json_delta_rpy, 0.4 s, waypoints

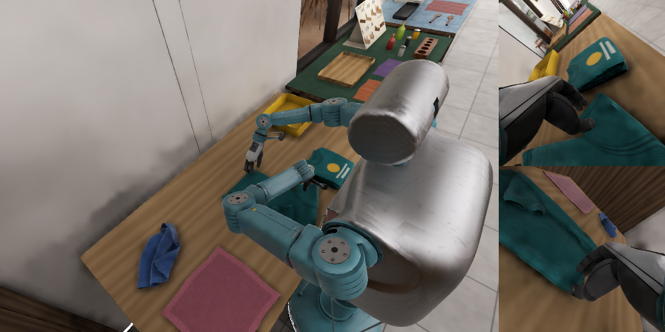R 556 -104 845, -1 0 -100, 0 100 1, 29, tips 15 25 124, 21 69 125, 4 69 125. L 324 -156 847, 0 1 -100, -33 94 1, 29, tips 15 -25 124, 21 -69 125, 4 -68 125. Base. Camera 57 464 1719, 45 -48 -75, -78 -62 -7

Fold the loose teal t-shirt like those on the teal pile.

{"right": {"position": {"x": 1.1, "y": 0.9, "z": -11.7}, "grip": 0.30, "thumb": {"thumb_x": -0.1, "thumb_y": 0.5, "thumb_z": 0.0}, "index": {"index_x": 0.0, "index_y": 0.2, "index_z": 0.0}, "middle": {"middle_x": 0.0, "middle_y": 0.1, "middle_z": 0.0}}, "left": {"position": {"x": -1.0, "y": -23.5, "z": -15.4}, "rotation": {"roll": -0.5, "pitch": -0.5, "yaw": 0.5}, "thumb": {"thumb_x": 0.1, "thumb_y": 0.2, "thumb_z": 0.0}, "index": {"index_x": 0.0, "index_y": -0.1, "index_z": 0.0}, "middle": {"middle_x": 0.0, "middle_y": 0.3, "middle_z": 0.0}}, "base": {"forward": 0.0, "left": -0.1, "turn_left": 0.0}}
